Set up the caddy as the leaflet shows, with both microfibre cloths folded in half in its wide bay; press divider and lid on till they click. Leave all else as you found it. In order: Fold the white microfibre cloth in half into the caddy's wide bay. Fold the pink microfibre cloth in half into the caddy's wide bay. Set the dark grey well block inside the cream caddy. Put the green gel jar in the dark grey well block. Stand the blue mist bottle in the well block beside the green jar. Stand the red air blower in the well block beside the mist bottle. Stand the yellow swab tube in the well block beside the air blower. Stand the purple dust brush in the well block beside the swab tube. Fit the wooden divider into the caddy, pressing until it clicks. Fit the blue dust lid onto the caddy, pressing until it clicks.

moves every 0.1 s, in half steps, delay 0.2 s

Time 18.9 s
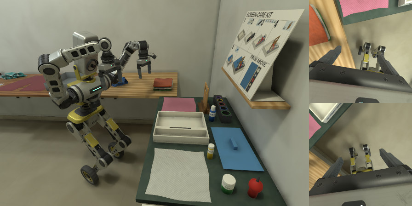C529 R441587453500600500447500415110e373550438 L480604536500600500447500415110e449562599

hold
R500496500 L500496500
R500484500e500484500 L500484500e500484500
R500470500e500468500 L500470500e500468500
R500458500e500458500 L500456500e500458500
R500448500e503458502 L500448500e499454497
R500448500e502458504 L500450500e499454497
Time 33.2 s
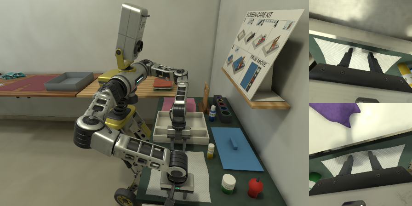C529 R517659339502599513401500515046e449581345 L525659394496596474599500485046e539590478

hold
R500510500500500500495 L500508500500500500495
hold
R497510501502500501495 L500508500502500501495
hold
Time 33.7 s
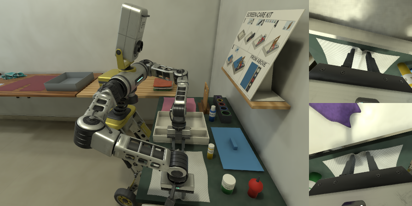C529 R517659339502599513401500516033e449581345 L525659394496596474599500485034e539590478

R497510501500500500495 L502508501501500498495
hold
R498510499502500501495 L500508500502500501495
hold
R500510500500500500495 L503508499500500500495
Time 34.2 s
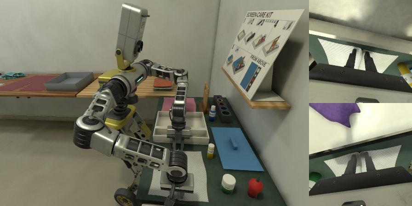C529 R517659339503599513401501516025e448581345 L525659394497596474599499485025e539589478

hold
R500510500502500501495 L503508499500500500495
hold
R498510499500500500496 L502508501503500499496
hold
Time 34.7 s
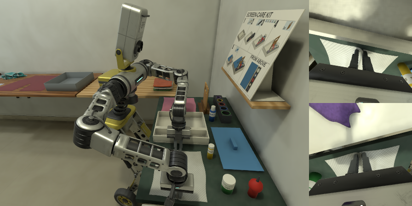C529 R517659339503599513401500516013e449581345 L525659394496596473599500485013e539590478

R497510501502500501497 L500508500500502500497
hold
R497510501501500503497 L500508500502500501497
hold
hold
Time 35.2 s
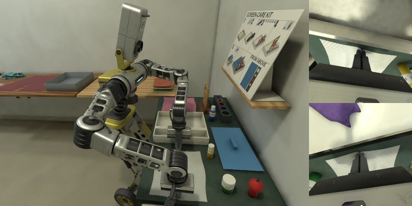C529 R517659339503599514401501516003e449581345 L525659394496596473599500484003e539590478

R497510501500500500504 L500508500500500500504
hold
hold
hold
hold
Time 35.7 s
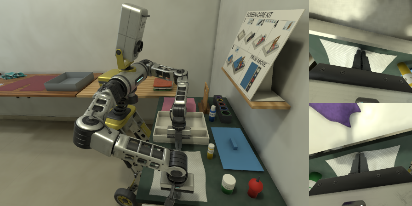C529 R517659339503599513401501516002e448581345 L525659394496596474599500485003e539590478

R497494501 L500492500
R497474501 L500472500
R500440500 L498440499
R500414500 L499416502
R497406501 L503406502500502500500
R494406503500504500500 L508406502502506501500
R485410510499516502500 L517410503504516500500
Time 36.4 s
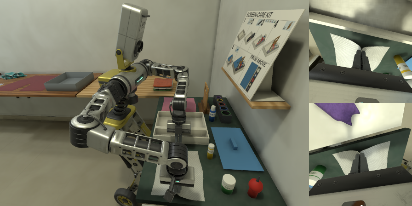C529 R517647339503599513401501516002e445579345 L525647394496596474599500485003e540583479

R477418519496526502500 L525416505505526498500
R474428526496532502500 L532426509505532498500
R472436533496534502500 L535436511505534498500
R474450545496536502500 L539450517506536497500
R476462558496538502500 L539464524505536496500
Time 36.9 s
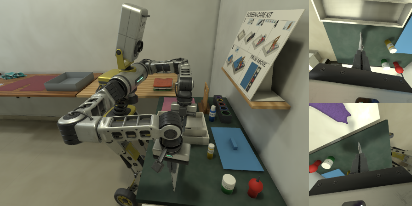C529 R512624343504599510405501533002e438577346 L530623395492597478595500467003e539573479

R479474569498536503500 L540476532504536498500
R482486577501536503500 L539484536501536498500
R484494585501538503500e495490502 L539492541501538498500
R487498592499538502500 L537498544503538499500
R491500594499536502500 L535500543503536499500
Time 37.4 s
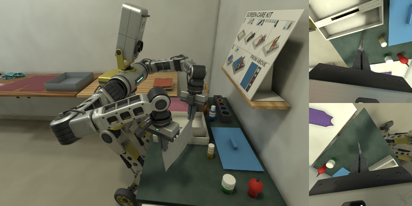C529 R506614359505600506422501562002e434577346 L541614402488598485578500438003e540570482

R491502596502536501500 L535502540501536498500
R493500597502538501500 L531502538501538498500
R494500600501538503500 L529502537501538498500
R497500602501538503500e558444512 L529500535501536498500
R500502601502536501500e566436521 L526500535501536498500
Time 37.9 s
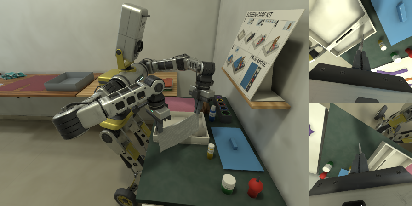C529 R503614387506600502451501587002e442569347 L551614415485598491549500413003e545571490

R503500600502536501500 L524500534502536497500
R505500601502536501500 L521500532502536497500
R506502602502536501500 L519502531501536498500
R508502603502536501500e587432565 L516500532501536498500
R510500600502536504500e583434577 L514500531501534498500
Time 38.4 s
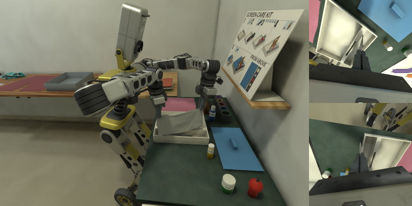C529 R503614414505600500483501599002e463551356 L557614424485599497517500401003e548572495

R513498595503534502500e573446578 L511500529501532498500
R511500573502526501500e553464565 L508500523500524500500
R508500551502516501500 L504500514500516500500
R504500525503508499500 L502500505500508500500
R502500508
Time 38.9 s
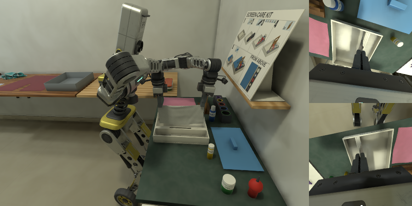C529 R505614437503600499512501599002e479538374 L561614431486599502489500401003e550572499

hold
hold
hold
hold
hold
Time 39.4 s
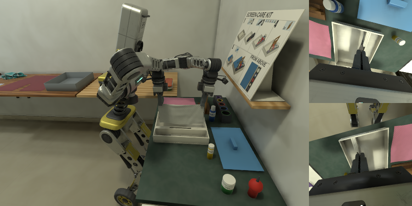C529 R506614439504600500514500599002e480538374 L561614432486599502487500401003e550572499

hold
hold
hold
hold
hold
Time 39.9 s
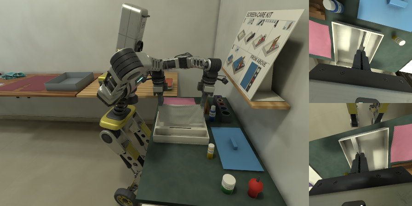C529 R506614439504600500514500599002e480538374 L561614432486599502487500401003e550572499

hold
hold
hold
hold
hold
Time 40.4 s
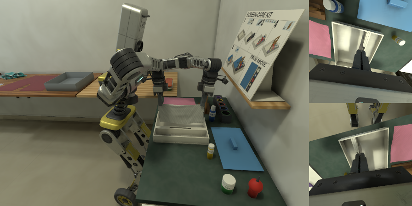C529 R506614439504600500514500599002e480538374 L561614432486599502487500401003e550572499

R500516500 L500516500
R500536500 L499536502
R498554499499500502500 L500554500
R497562501 L500562500498500499500
R500562509497500501500 L501562507496500500500
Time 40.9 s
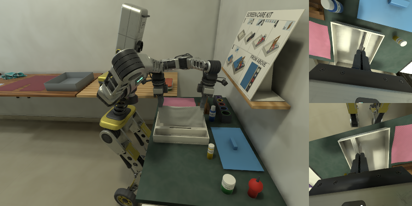C529 R506618439504600500514500599002e481539375 L560617432486599502487500401003e550574500

R502558517496500500500 L504556518494500499500
R504552530493500501500 L505552532493500501500
R504548541490500501500 L504548541490500501500
R506546547490500501500 L506546547489500503500
R506546547490500501500e549512588 L507546548489500503500
